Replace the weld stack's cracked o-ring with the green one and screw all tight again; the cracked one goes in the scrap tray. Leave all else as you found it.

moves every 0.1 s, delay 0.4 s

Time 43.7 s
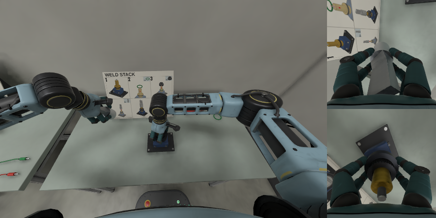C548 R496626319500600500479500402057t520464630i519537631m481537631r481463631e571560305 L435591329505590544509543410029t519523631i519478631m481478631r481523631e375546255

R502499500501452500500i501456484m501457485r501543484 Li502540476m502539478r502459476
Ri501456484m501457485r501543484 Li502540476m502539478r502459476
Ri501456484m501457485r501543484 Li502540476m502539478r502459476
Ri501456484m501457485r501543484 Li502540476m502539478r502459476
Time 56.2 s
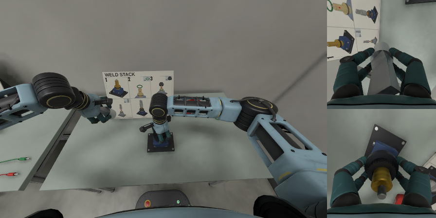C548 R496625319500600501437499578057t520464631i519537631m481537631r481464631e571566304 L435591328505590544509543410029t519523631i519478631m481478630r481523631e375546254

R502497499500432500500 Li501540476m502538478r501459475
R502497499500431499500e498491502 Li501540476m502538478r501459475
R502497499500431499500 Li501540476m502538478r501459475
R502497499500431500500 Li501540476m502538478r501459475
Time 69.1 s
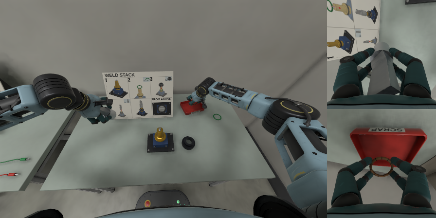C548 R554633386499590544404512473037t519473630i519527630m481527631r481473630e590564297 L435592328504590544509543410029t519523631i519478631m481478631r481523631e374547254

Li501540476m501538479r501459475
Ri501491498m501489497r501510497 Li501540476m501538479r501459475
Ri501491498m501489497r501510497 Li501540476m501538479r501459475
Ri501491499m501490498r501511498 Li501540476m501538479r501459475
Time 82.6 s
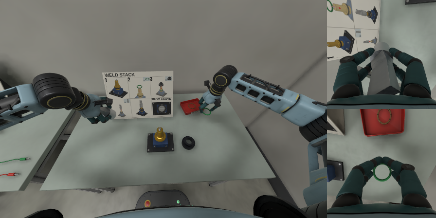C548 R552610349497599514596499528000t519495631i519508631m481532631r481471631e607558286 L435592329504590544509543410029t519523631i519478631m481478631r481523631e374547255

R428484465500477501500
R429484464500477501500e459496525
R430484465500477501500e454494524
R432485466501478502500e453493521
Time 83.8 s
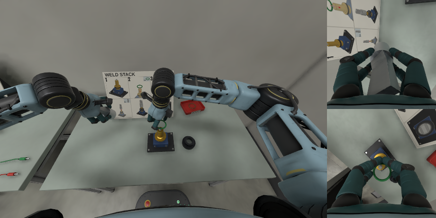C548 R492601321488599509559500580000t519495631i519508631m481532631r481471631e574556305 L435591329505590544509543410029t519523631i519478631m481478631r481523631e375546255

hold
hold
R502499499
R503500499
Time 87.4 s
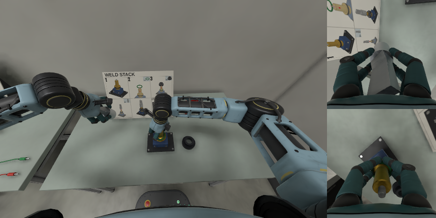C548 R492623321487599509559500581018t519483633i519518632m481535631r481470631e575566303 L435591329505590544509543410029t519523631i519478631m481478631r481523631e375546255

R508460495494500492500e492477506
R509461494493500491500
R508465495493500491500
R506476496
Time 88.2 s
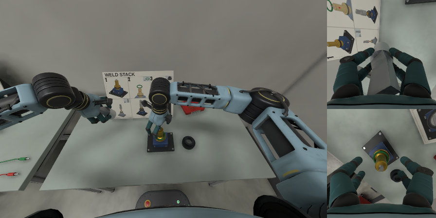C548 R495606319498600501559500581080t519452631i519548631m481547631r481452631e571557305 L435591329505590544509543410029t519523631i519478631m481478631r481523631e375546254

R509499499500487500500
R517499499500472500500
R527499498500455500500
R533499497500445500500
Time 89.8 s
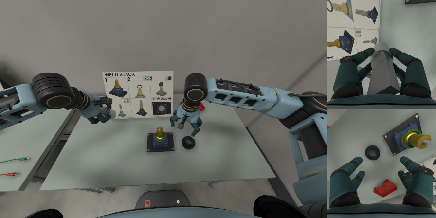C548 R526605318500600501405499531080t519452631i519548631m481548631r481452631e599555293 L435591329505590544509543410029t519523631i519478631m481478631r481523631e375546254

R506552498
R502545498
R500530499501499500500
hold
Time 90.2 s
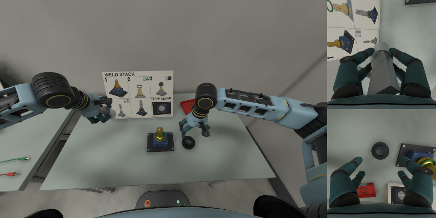C548 R535618317500600500402500479080t519452631i519548631m481548631r481452631e605559287 L435591329505590544509543410029t519523631i519478631m481478631r481523631e374546255

hold
hold
hold
hold
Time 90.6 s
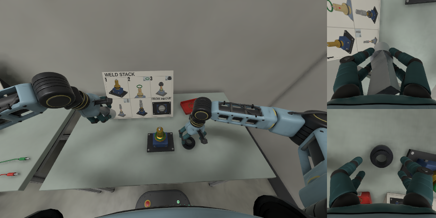C548 R535630317500600500403500476080t519452631i519548631m481548631r481452631e605564287 L435591329504590544509543410029t519523631i519478631m481478631r481523631e375546254

hold
R500499499
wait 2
R500509498
R500519498
R500527497e494508502
R501529498
R500529498
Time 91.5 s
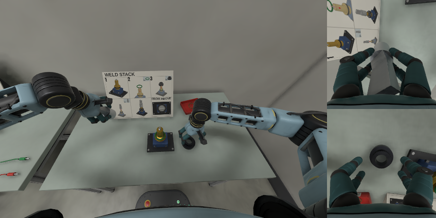C548 R535630317500600500403500476080t519452631i519548631m481548631r481452631e605564287 L435591329504590544509543410029t519523631i519478631m481478631r481523631e375546255

R501527498
R501518499
R501509499
hold
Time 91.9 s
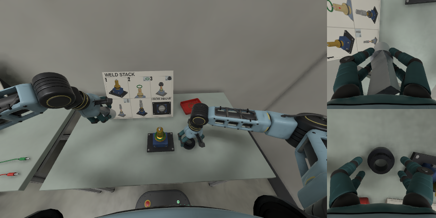C548 R535639317500600500403500476080t519452631i519548631m481548631r481452631e603567287 L435591329504590544509543410029t519523631i519478631m481478631r481523631e375546255

hold
hold
R500500499t500507500i500494500m500494500r500506500
Rt500513500i500488500m500488500r500513500
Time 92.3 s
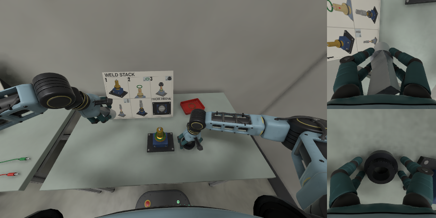C548 R535645317500600500403500476080t519452631i519548631m481548631r481452631e603569287 L435591329504590544509543410029t519523631i519478631m481478631r481523631e375546255

Rt500513500i500488500m500488500
Rt500512500i500488500m500488500r500512500
Rt500505500i500493500m500492500r500507500
R500497499t500515497i500475495m500474495r500524495
R500483499t499526493i500460488m500459487r500540488
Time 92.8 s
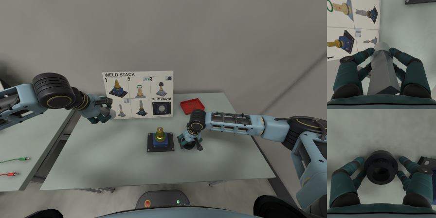C548 R535646317500600500403500476065t519460631i519541631m481541631r481459631e603570287 L435591329504590544509543410029t519523631i519478631m481478631r481523631e375546255

R501466499t499530491i500455484m500454483r500544484
R501450499
R500439499500498500500t499528492
R495434499500491500500
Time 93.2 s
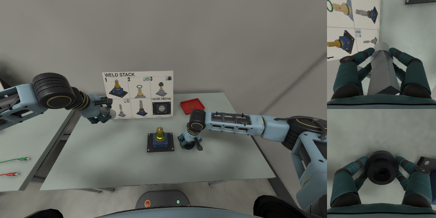C548 R535644317500600500403500476057t519464631i519538631m481538631r481463631e603569287 L435592329504590544509543410029t519523631i519478631m481478631r481523631e375546254

R488434499499480499500e494473512
R478440500499463499500
R468447500499448499500
R462458501500437500500
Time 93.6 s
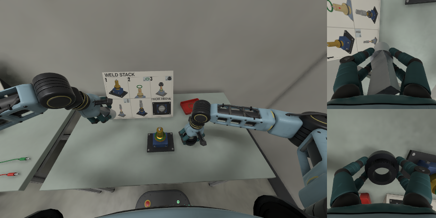C548 R535626317499600501404500473057t519465630i519538631m481538631r481464631e605563287 L435591329504590544509543410029t519523631i519478631m481478631r481523631e374547255

R460468501500433500500
R459476500500432500500
R460481500500433500500e462489521
R459483500500433501500
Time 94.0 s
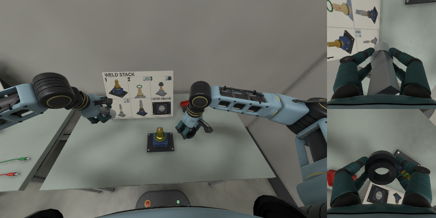C548 R526608317500600500429500430057t519465630i519538631m481538631r481464631e598555294 L435591329504590544509543410029t519523631i519478631m481478631r481523631e375546255

R460485500500433501500
R460486500500432501500
R461490500501434501500
R468502500501446501500
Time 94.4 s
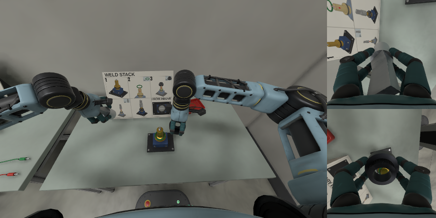C548 R512601318501600500499500400057t519465630i519538631m481538631r481464631e586552301 L435591329504590544509543410029t519523631i519478631m481478631r481523631e375546254

R478517500501461501500
R489529499501477501500e488510502
R496534499
R500535499
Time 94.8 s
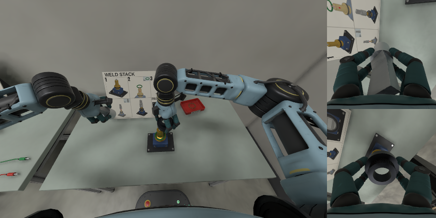C548 R499598319500600499567499426057t519465630i519538631m481538631r481464631e574551305 L435591329504590544509543410029t519523631i519478631m481478631r481523631e375546254

R502534499
R502532499
R502531498
R501526499
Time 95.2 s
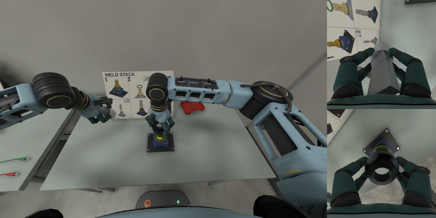C548 R495609319500600500581500441057t519465630i519538631m481538631r481464631e571555305 L435591329504590544509543410029t519523631i519478631m481478631r481523631e375546254

R501521498
R501517499 Lt499475490m501539478
R501514499
R501509499
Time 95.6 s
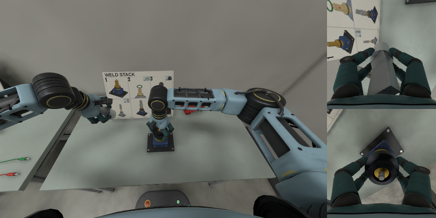C548 R496619319500600500581500441057t519465630i519538631m481538631r481464631e571560305 L435591328505590544509543410029t519523631i519478631m481478631r481523631e375546254

R501504499500500500500
hold
hold
R502499498
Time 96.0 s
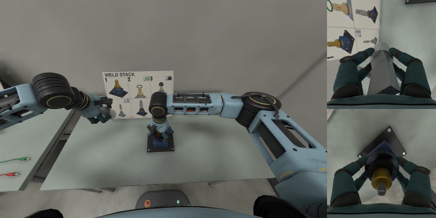C548 R495625319500600500581500441057t519465630i519538631m481538631r481464631e571563305 L435591329505590544509543410029t519523630i519478631m481478631r481523631e375546254

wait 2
R502499499501522500500
R502499499501545500500
R502499499501562500500e500505499
R502499498500568500500
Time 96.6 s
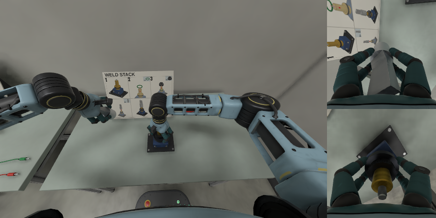C548 R496625319500600500581500441057t519465630i519537631m481538631r481464631e571563304 L435591328505590544509543410029t519523630i519478631m481478631r481523631e375546254

R502499498500569500500
R501499498501569500500
R501499498501569500500
R501499498501570500500e499505499
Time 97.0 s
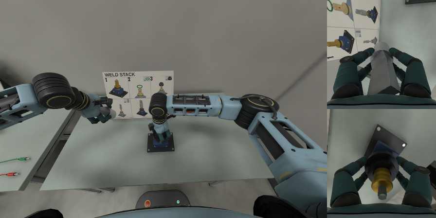C548 R496625319500600500535500406057t519465630i519537631m481538631r481464631e571564304 L435591328505590544509543410029t519523630i519478631m481478631r481523631e375546254

R501499498500570500500
R501499499500569500500
R501499499500569500500
R501499499500569500500
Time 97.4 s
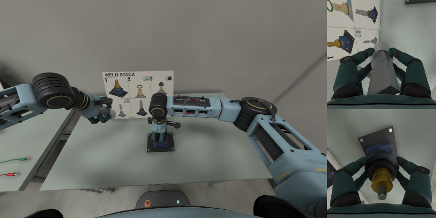C548 R496625319500600500457500410057t519465630i519537631m481538631r481464631e571567303 L435591328505590544509543410029t519523630i519478631m481478631r481523631e375546254

R501499499500569500500
R500499499500569499500
R500499499500569499500
R501499499500569499500e497509497
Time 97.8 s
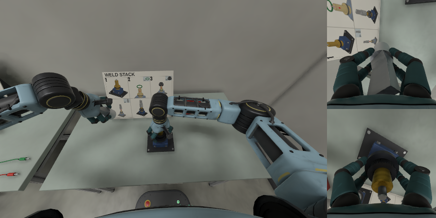C548 R496625319499600500405499468057t519465630i519537631m481538631r481464631e571570303 L435591329505590544509543410029t519523630i519478631m481478631r481523631e375546254

R501499499500569500500
R501499500500570500500
R501499500500570500500
R501499500500570500500e497511496
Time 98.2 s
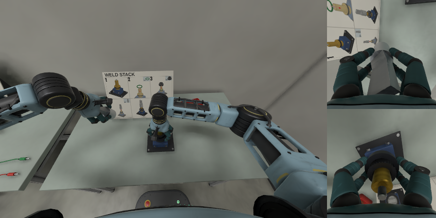C548 R495625319500600500411500545057t519465630i519537631m481537631r481464631e570574302 L435591329504590544509543410029t519523630i519478631m481478631r481523631e375546255

R501499500500569500500
R501499500500569500500
R501499500500569500500
R501499500500569500500
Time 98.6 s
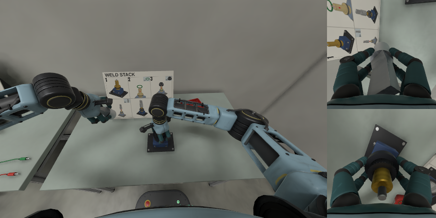C548 R496626319500600500471500596057t519465630i519537631m481537631r481464631e570578300 L435592329505590544509543410029t519523630i519478631m481478631r481523631e375547255

R502499500500569501500e498507496
R502499500500566501500e500502499
R502499500500548501500
R502499499500526500500
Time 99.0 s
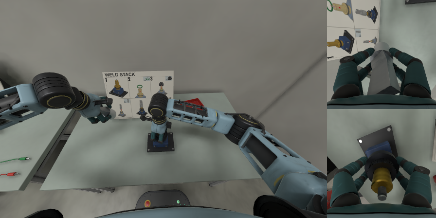C548 R496625319501600500548499588057t519465630i519537631m481537631r481464631e568583298 L435591329505590544509543410029t519523630i519478631m481478631r481523631e375546255

hold
hold
hold
hold
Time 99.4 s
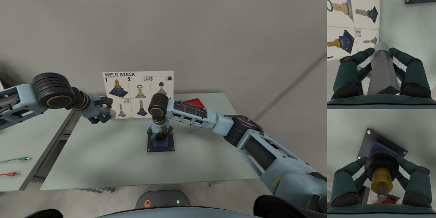C548 R496625319500600500589500545057t519465630i519537631m481537631r481464631e568583298 L435591329505590544509543410029t519523630i519478631m481478631r481523631e375546255

R502499499500498501500t499514498i501476495m501476495r501523495
R502499499500497501500t499500500i500499500m500501500r500499500
R502499499500494501500t500498500i500502500m500502500r500498500
R502499499500488500500t500497500i500504500m500504500r500497500
R501499499500469500500t500492500i500509500m500509500r500493500
R501499499500448500500t499491500i500509500m500509500r500492500
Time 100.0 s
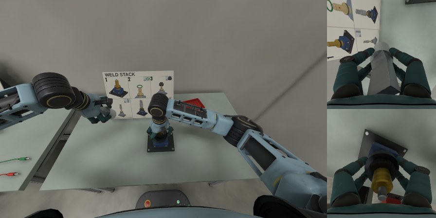C548 R496625319500600500590500544058t519464630i519538631m481538631r481463631e568583298 L435591329505590544509543410029t519523630i519478631m481478631r481523631e375546255

R501499499500433500500i500505500m500505500r500494500e504484507
R501499499500427500500t499498500i500501500m500501500r500498500
R501499499500425500500m500499500
R501499499500424500500t500501501
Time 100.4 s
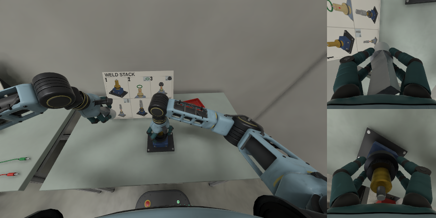C548 R496625319500600500579500562071t519457631i519544631m481544631r481457631e568582298 L435591329505590544509543410029t519523630i519478631m481478631r481523631e375546254

R501499499499424500500
R501499499499424500500t500501500e502484506
R501499499499425500500
R501499499500425501500
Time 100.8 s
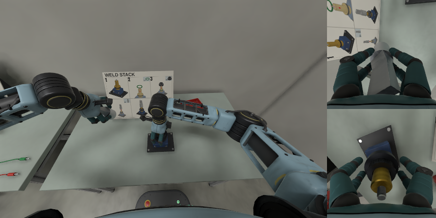C548 R496625319501600501507499600078t518453631i519547631m481547631r481453631e570577301 L435592329505590544509543410029t519523630i519478631m481478631r481523631e375547254

R501499499500425501500
R502499499500424500500
R502498499500424500500
R501499499500424500500
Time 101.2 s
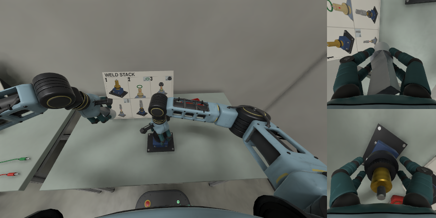C548 R496625319500600500428500570076t518454631i519547631m481546631r481453631e570572302 L435591329505590544509543410029t519523630i519478631m481478631r481523631e375546254

R501499499500425500500e498487504
R501499499500425500500
R501498499500425500500
R501498499500424500500
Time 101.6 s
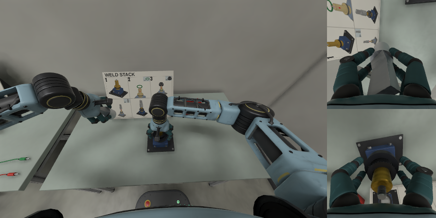C548 R496625319500600500401500490076t518454631i519547631m481546631r481453631e571569303 L435591329505590544509543410029t519523630i519478631m481478631r481523631e375546254

R501499499500424500500
R501499499500424500500
R501499499500425500500
R501499499501429500500e499491502
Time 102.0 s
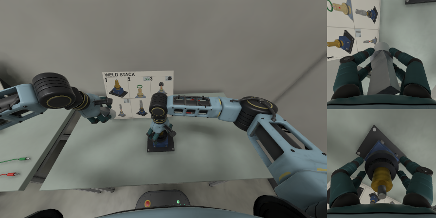C548 R496625319500600500443500418076t518454631i519547631m481546631r481453631e571565304 L435591329505590544509543410029t519523630i519478631m481478631r481523631e375546254

R501499499501449500500
R501499498500472500500
hold
hold
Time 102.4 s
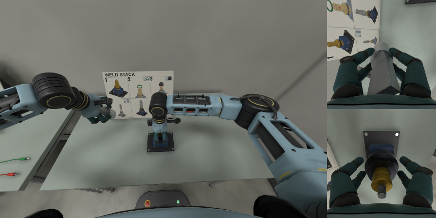C548 R496625319500600499527499404076t518454631i519547631m481546631r481453631e570563305 L435591329505590544509543410029t519523630i519478631m481478631r481523631e375546254

hold
hold
R502500500501502500500t500513500i500489500m500488500r500512500
R503500500501504500500
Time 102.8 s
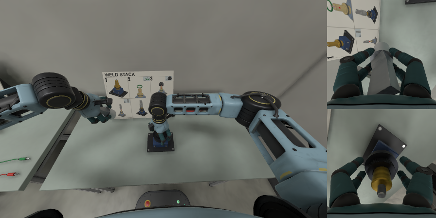C548 R496625319500600500558499418076t518454631i519547631m481546631r481453631e570562305 L435591329505590544509543410029t519523630i519478631m481478631r481523631e375546254

R503500500500506501500t500512500i500489500m500489500r500512500
R502499499500511501500t500501500i500500499m500499500r500501500
R502499499500528500500t500512499i500484498m500481498r500517498
R502499499500547500500t500523495i500466492m500464491r500533492
R502499499500561500500t500531491i500456485m500453483r500544484
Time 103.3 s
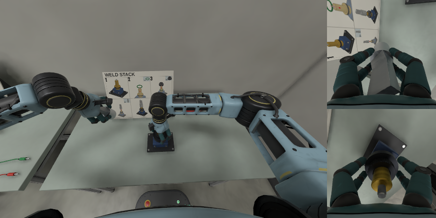C548 R496625319500600500556500417061t518462631i519539631m481540631r481461631e571562305 L435591329505590544509543410029t519523630i519478631m481478631r481523631e375546254

R502499499500567500500e500505499
R501499499500569500500
R501499499500569500500m500455483
R501499499500569500500
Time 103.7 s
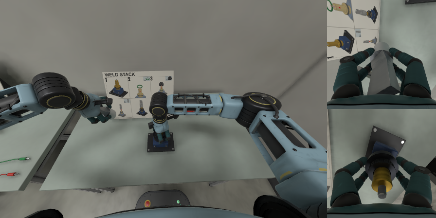C548 R496625319500600500524500403057t519464631i519537631m481539631r481463631e571564304 L435591329505590544509543410029t519523630i519478631m481478631r481523631e375546255

R501499499500569500500
R501499499501570500500
R501499500501570500500e498505499
R501499500500569500500
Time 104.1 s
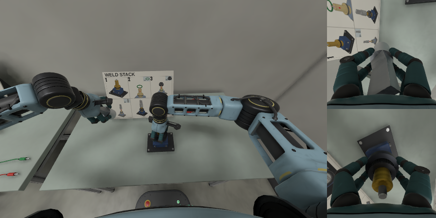C548 R496625319500600500448500415056t519465631i519537631m481539631r481464631e571566304 L435591329505590544509543410029t519523630i519478631m481478631r481523631e375546255

R501499500500569500500
R501499501500569500500
R501499501500569500500
R502499501500569500500
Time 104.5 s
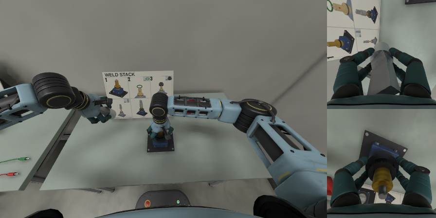C548 R496625319500600500402500478056t519465631i519537631m481539631r481464631e571568303 L435591329505590544509543410029t519523630i519478631m481478631r481523631e375546255

R502499501500570500500
R502499501500570500500e498509497
R502499501500570500500
R503499501500569500500
